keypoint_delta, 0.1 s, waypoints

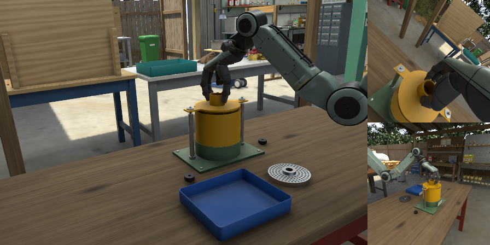R 101 247 1000, 0 100 -1, -63 0 78, 42, tips 20 24 148, 32 85 150, 9 86 150, -13 49 73. Camera 459, -1 32 95, 100 4 0

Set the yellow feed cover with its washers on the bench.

R499472500492500511510500488t504537489i497481495m499481493r500501496
